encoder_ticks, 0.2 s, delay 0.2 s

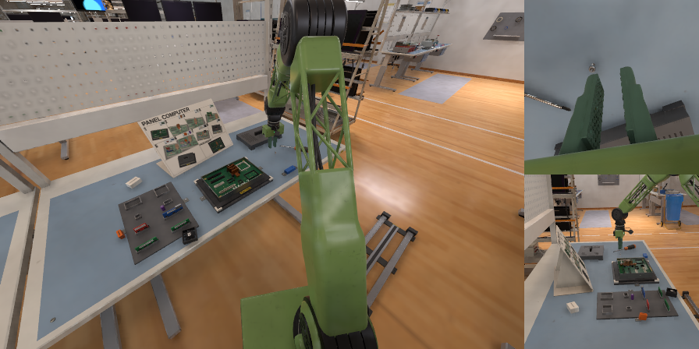R joints 1 37 98 1 46 -18, 870 -18 58, -1 1 -100, -27 96 1, 20. Torso joints 550. Base. Camera 23 181 618, 74 -12 -66, -16 -99 0
2064,2471,3160,2056,2566,1845,20,550,0,0,2048

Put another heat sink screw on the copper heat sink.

2080,2490,3151,2047,2552,1845,20,550,0,0,2048
